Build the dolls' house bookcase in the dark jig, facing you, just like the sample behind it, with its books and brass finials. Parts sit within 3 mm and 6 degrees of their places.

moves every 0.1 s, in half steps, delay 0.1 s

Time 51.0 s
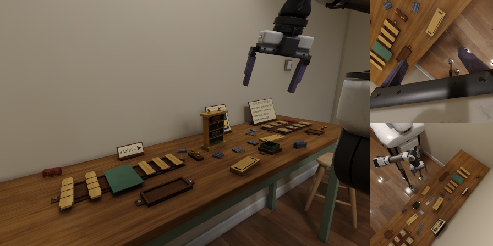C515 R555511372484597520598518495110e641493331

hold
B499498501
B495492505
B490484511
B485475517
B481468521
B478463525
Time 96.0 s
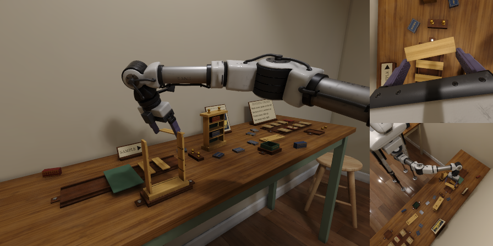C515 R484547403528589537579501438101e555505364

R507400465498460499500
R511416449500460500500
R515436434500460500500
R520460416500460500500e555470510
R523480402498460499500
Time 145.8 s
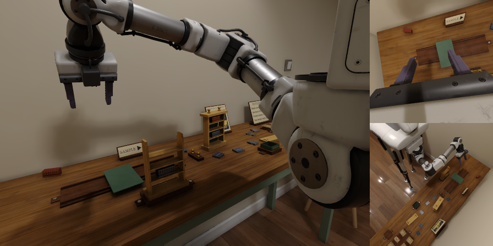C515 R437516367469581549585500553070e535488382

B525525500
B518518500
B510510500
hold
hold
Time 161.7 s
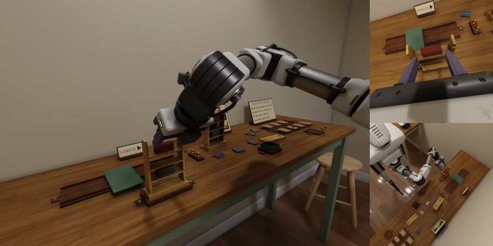C515 R488538358459565564584501554059e563495395

R438446538484500488540
R411470555482500488540
R403488562483498490540
R401500564485498492500
R400506565487498491500
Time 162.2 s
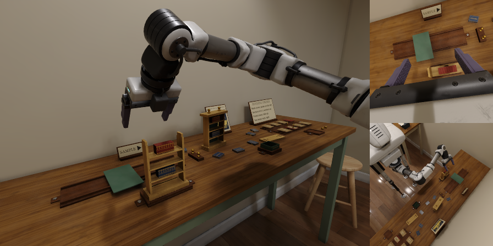C515 R471528368466577553584500554104e561494394

R400520560485498490500
R404534557485498490500
R420562549483498490500
R442588537483498490500
R468612519483498490500
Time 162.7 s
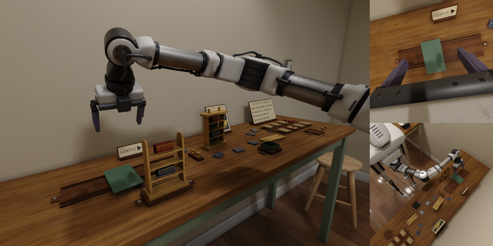C515 R449537382473587541584500555108e549502387

R487622506485498490500e483570505
R498616499487498491500e490570509
R501606498490500494500e496558509
R501588498495500497500e498546507
R503572497498500499500e497536505
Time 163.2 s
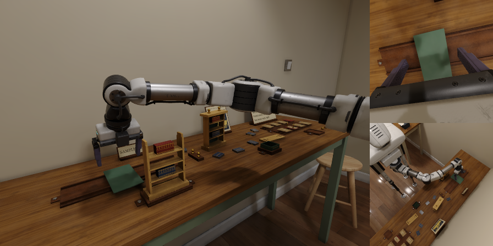C515 R446565383479593530583500556108e545517388

R502542499
hold
R501500502500500500500
hold
hold
R499520496
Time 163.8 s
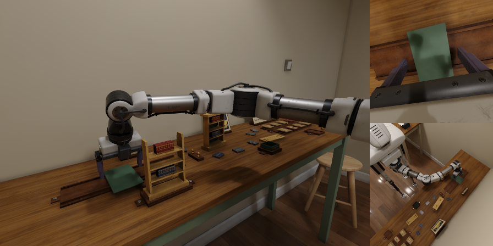C515 R446572383480593530583500556108e545522389

R496538495
R486540487
R472524483
R460508474
R452504470
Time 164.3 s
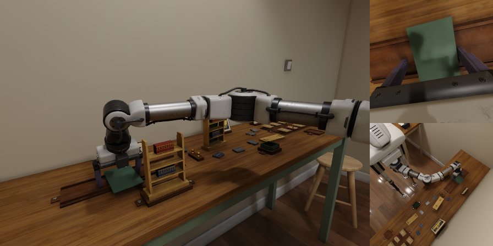C515 R443578381480593530583500556108e543525386

R447504465
R445504465
R445504465
R448500469501500502500
R460488476502500501500
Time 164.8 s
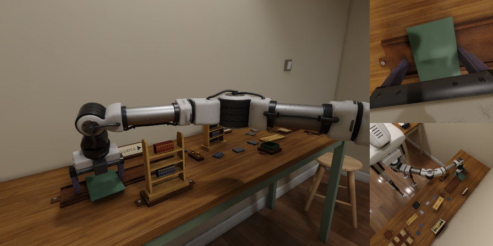C515 R431578373480594529583500556108e532526371

R477474484507500504500
R496472485517500510500
R512480482526500518500
R519492480531500523500
R521494480534500524500
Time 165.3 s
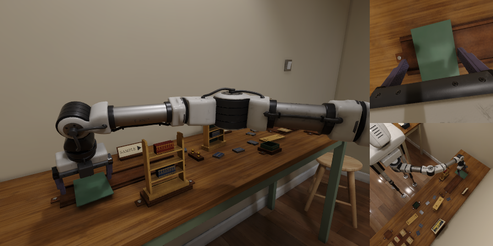C515 R426574368474589538583500556108e529523367

R519492478534500524500
R519490478533500522500
R520490476533500522500
R520490476533500522500
R520490476533500522500
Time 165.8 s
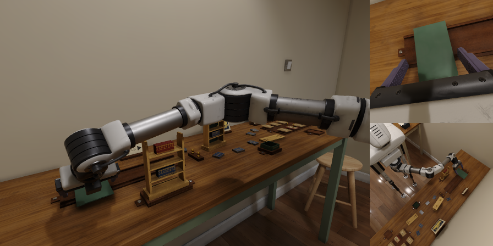C515 R432572362458567561583501556108e533520372

R519490478531500521500
R513492486520500513500
hold
hold
hold
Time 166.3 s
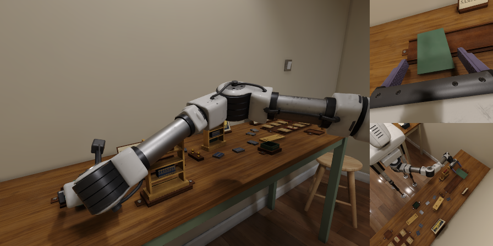C515 R435570358450547573583501556108e532519370

hold
R501514498
R503528497
R504534499
R502526499
R500516500
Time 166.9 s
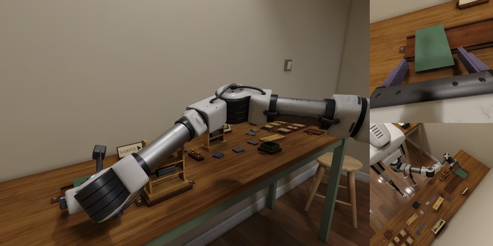C515 R436574358450547573583501556108e532521370

hold
hold
R500500500500500500460
R500500500500500500460
R500500500500500500460
R500500500499500498460
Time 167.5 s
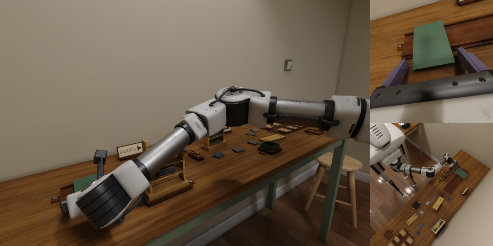C515 R436576358450547573583501556106e531522370

R500500500500500500460
R500500500500500500490
R500500500500500500490
R500500500500500500490
hold
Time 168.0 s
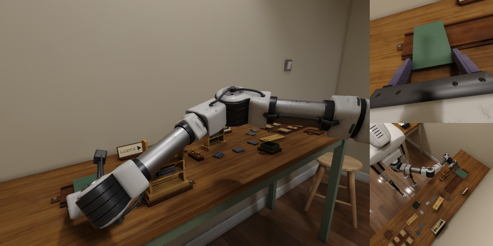C515 R436576358450547573583501556089e531522370

hold
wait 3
R500486500
R500472500498500499500
R507456502487502491500
R514450505475502484500
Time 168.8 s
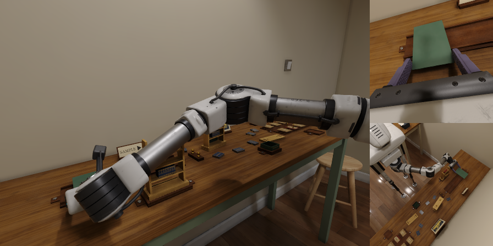C515 R436573358451548572583501556089e532521370

R517442508467502478500
R517442508465500477500
R516442506465500477500
R516442506467502478500
R518440505467502478500
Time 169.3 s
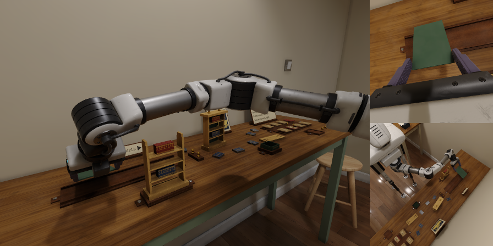C515 R440559359463575555583501555089e537513377

R520440505466502476500
R520438505465502477500
R520440505465502478500
R523446508465500478500
R528454511467500478500
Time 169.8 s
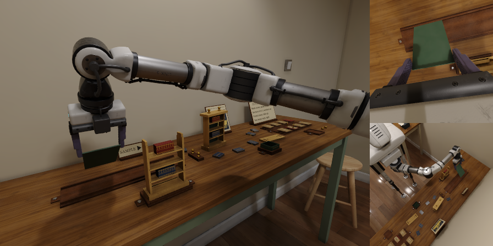C515 R445543360480593530584501554089e538508377

R533462516466502476500
R540470518466502476500
R546482525465502477500e514492513
R552490529465500478500e520486521
R557496534465502478500e522486527
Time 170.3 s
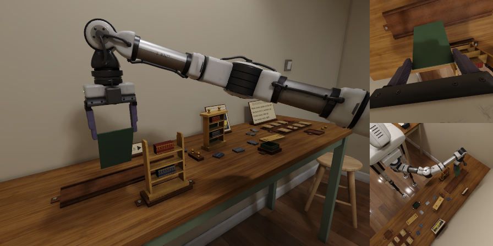C515 R455536365499600500584500554089e539506378

R559500534466502476500e523496525
R559504536466500476500e523498525
R557506532465500478500e519502524
R558512530465502478500e520510528
R558518522467502478500e524516529
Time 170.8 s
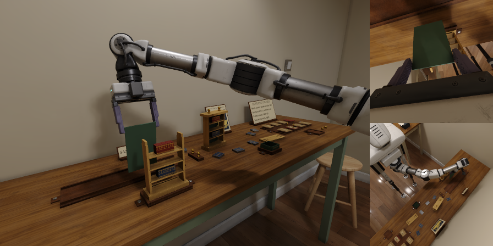C515 R469536373518594471585501553089e545504384

R554526500477500484500e533512537
R544528480487500491500e537504538
R527520478495500495500e527500524
R509508489498500499500
hold
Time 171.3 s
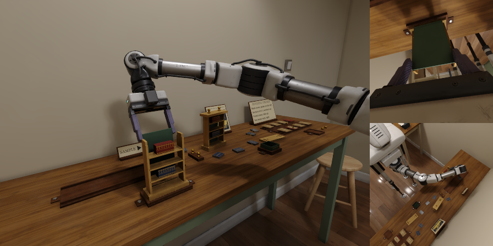C515 R480541372527586457585500553089e553506392

R500500500
hold
hold
hold
R504500493499500502500
R510502485
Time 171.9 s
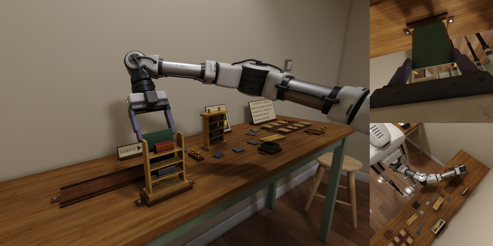C515 R480542372527587458585500553089e553506392

R509506487
R502508493
R499510498
R500510500
R500506500501500502500
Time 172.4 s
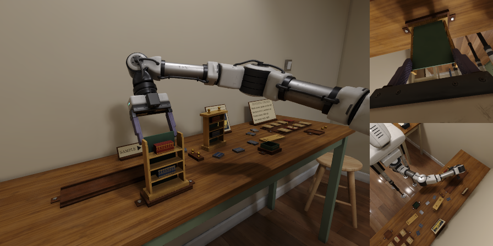C515 R481543370526587457585501553089e555506394

hold
R500500500
hold
hold
R500506500
R500512500
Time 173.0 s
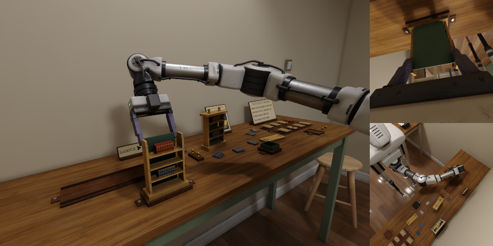C515 R481544370525587457585502553089e556507395

R500514500
R500508500500500500511
hold
hold
hold
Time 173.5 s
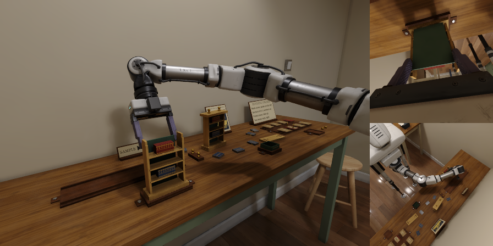C515 R481546370525587457585502553089e556508395

hold
hold
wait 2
R493478512
R490454524500498500500
R506442538505492503500
